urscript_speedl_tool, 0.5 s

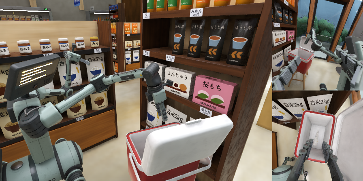R 124 406 641, 27 95 18, 32 9 -94, 35. L -364 223 1000, 61 7 -79, -70 -42 -58, 116. Camera 1332, 0 40 92, 100 1 0

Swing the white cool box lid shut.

speedl(in_tool([0.083, 0.076, -0.200, 0.12, 0.39, 0.08]), a=5) # right
rq_move(179) # right
speedl(in_tool([0.000, 0.000, 0.000, 0.00, 0.00, 0.00]), a=5) # left
rq_move(0) # left
